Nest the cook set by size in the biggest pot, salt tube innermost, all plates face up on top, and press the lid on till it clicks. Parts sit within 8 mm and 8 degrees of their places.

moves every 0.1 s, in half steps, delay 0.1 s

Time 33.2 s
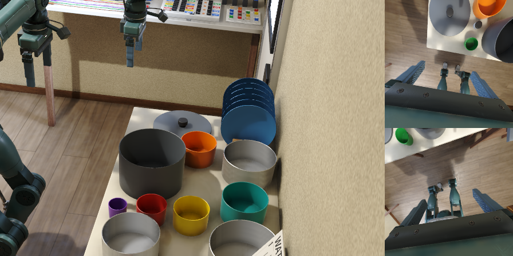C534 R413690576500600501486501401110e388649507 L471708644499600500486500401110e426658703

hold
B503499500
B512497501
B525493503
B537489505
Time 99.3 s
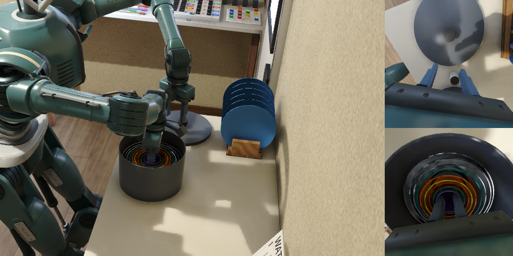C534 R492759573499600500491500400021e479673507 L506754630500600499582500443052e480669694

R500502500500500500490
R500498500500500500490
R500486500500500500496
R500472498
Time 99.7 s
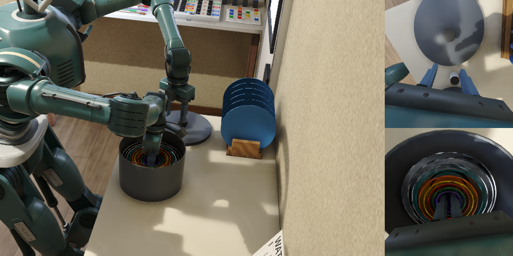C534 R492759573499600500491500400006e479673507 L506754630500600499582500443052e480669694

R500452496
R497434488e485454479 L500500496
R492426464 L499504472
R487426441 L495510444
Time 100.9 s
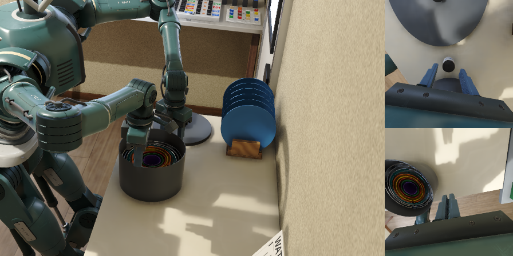C534 R482729532500600501492501400005e443661469 L505762610500600500582500443052e489675677

R482506419
R487522441
R492520470
hold
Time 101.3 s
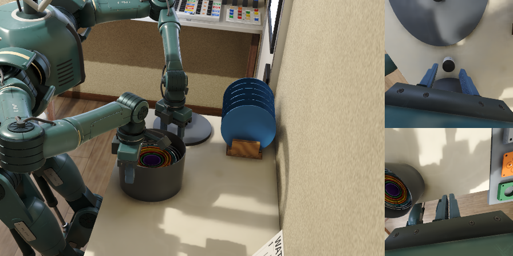C534 R479731519499600501492501400005e431667463 L505763610500600500582500443052e489675676

R500500500
hold
L500502500
L500516500
L500530500500500500474
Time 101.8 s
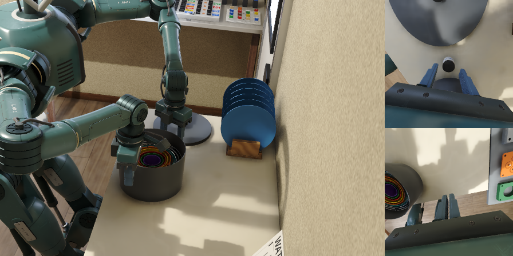C534 R479731519499600501492500400005e431667463 L505763610500600500582500443052e489675676

L500526500
L500512500
hold
hold
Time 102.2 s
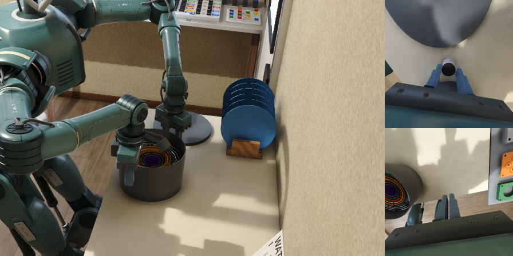C534 R479731519499600500492500400005e431667463 L505767610500600500582500443031e490677676

hold
L500494500
L500474500
L502450500e496468506
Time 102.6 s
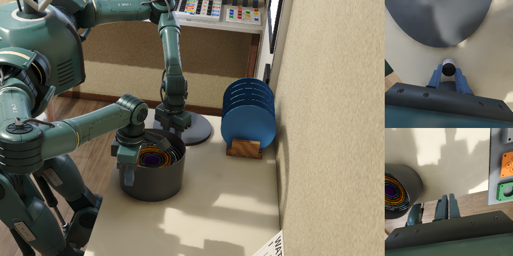C534 R479731519499600500492500400005e431667463 L505765610500600500582500443030e490676676

L502422498e493450510
L498400496500504500500
L497388490500518500500
L495386486502530500500
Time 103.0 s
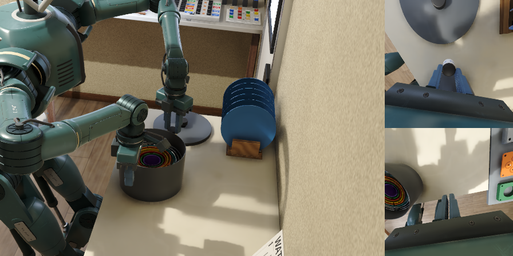C534 R479731519499600500492500400005e431667463 L505746609500600499579499439030e488665679

L493386480502536502500
L491388472502538502500
L488392463500538500500e495450474
L483398453500538500500e496450464
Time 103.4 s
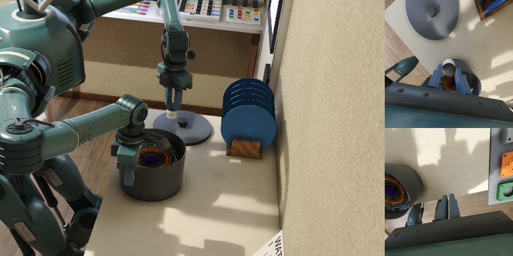C534 R479731519499600500492500400005e431667463 L503722604500600500560500420030e486655676

L479404441500538500500e499454452
L474416427500538500500e503462438
L467438414500536500500e506472424
L465468408500536500500e508484415
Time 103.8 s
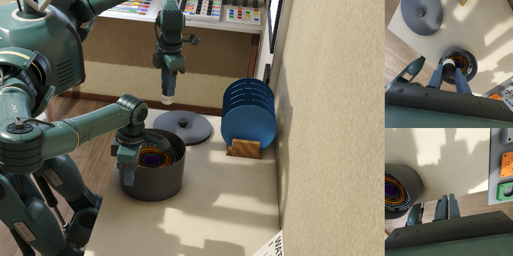C534 R479731519499600500492500400005e431667463 L499706592500600500539500408030e486648668

L470518417500536500500
L475566435500536500500
L484598459500536500500
L491608476498536500500
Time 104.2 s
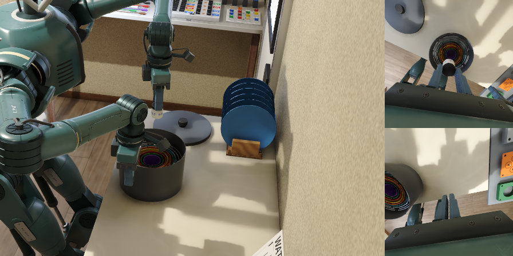C534 R479731519499600500492500400005e431667463 L492715575500600501510501401030e490652650

L495600490498532500500
L498580496500526500500
L498546498500516500500
hold
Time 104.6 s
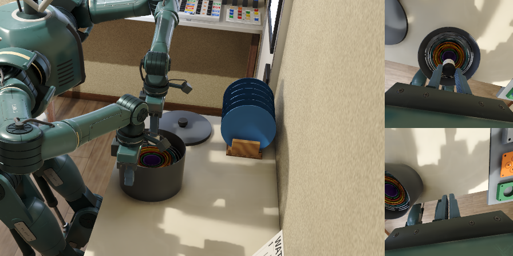C534 R479731519499600500492500400005e431667463 L491732574500600500491500400030e492661647

hold
hold
hold
L500524500e502508496
L500550500e504518492
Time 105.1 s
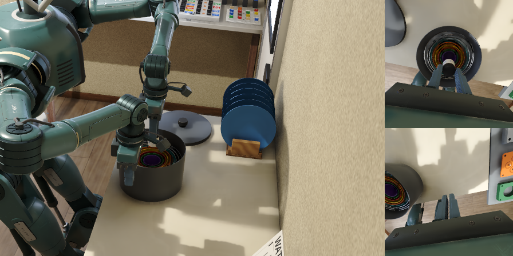C534 R479731519499600501492500400005e431667463 L491732574500600500491500400030e492662648

L500566500
L500562498
L498554498
L500544500
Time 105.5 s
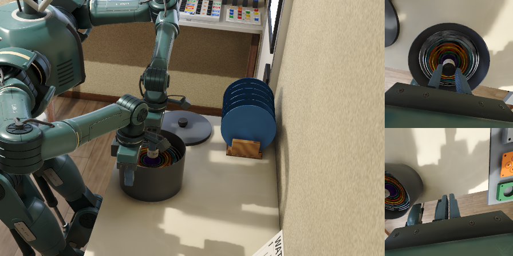C534 R479731519499600501492500400005e431667463 L491745574500600500491500400030e494668645

L500538500
L500536502
L500524500
L500512500500500500510
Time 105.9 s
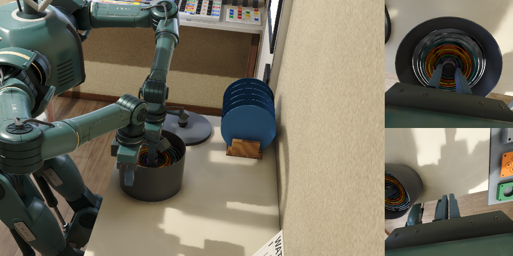C534 R479731519499600501492500400005e431667463 L491753574500600500491500400030e494672644

L500504500500500500506
L500498500
L500486500
L502474502
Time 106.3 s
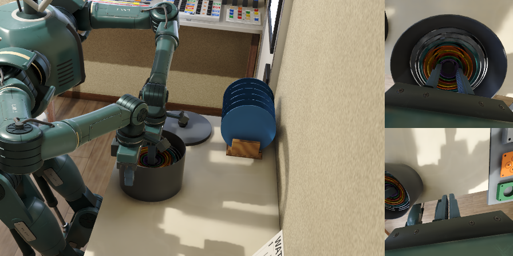C534 R479731519499600501492500400005e431667463 L491754574500600500491500400036e494672644

L517458513504498494500
L535446526505498486482
L560444543509496478500
L581452558511494473500
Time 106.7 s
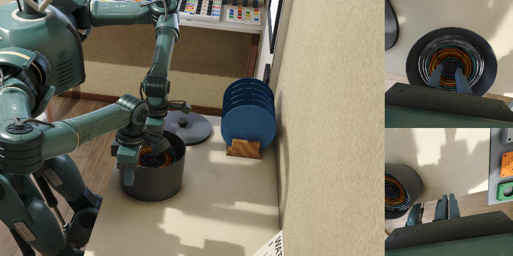C534 R479731519499600501492500400005e431667463 L496744577507600502492503400023e493665648

L592462567513494471500
L594468569512496469500e490462533
L596468571514496469500
L596468571514494469500
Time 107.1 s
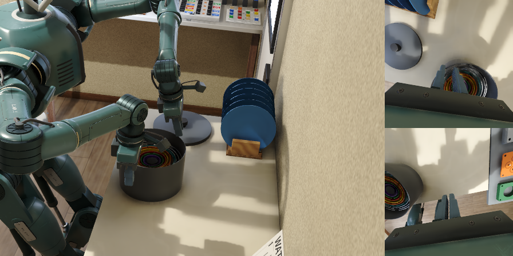C534 R479731519499600501492500400005e431667463 L515737591527596512498513401018e491657655

L596468571512494469500
L596470569512496469500
L596472569512496469500
L592482567512494469500
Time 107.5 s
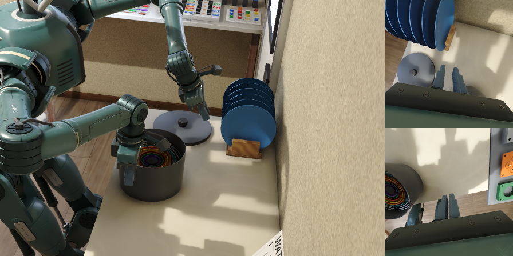C534 R479731519499600501492500400005e431667463 L535730606546586521505522403018e489654661

L581498558511494471500
L564512545509496478500
L537512524505498488500
hold
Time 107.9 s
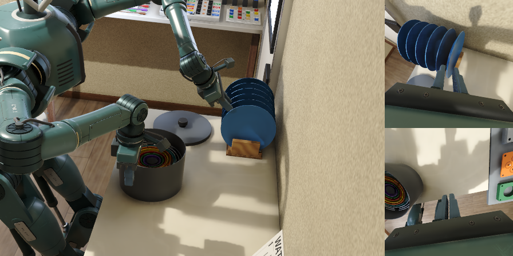C534 R479731519499600501492500400005e431667463 L551730617560575529513527405018e490656662

hold
hold
L500500500
hold
L506508502
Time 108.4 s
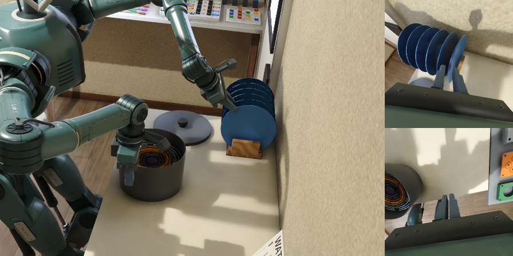C534 R479731519499600501492500400005e431667463 L551731617560574529513527405018e490656662

L514520505
L519528509500498500500
L519526509
L514518507500500500482
